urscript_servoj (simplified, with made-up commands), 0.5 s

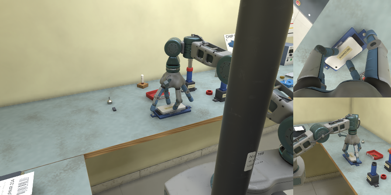R joints 99 -112 58 32 -47 90 55, 513 3 41, 0 0 -100, 100 9 0, 38, tips 0 -27 157, 97 0 156, 0 30 158, -105 0 153. Torso joints 466. Base. Camera -247 356 465, 87 -26 -42, -30 -95 -3
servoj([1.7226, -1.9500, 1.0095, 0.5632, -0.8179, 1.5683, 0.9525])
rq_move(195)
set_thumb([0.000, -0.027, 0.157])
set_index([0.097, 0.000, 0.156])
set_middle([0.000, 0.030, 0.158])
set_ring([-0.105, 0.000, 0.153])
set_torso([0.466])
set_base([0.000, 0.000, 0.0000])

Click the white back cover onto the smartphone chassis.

servoj([1.7500, -1.9726, 1.0631, 0.5115, -0.8276, 1.5675, 0.9574])
rq_move(218)
set_thumb([0.000, -0.010, 0.149])
set_index([0.098, 0.000, 0.155])
set_middle([0.000, 0.001, 0.144])
set_base([0.000, 0.000, -0.0002])
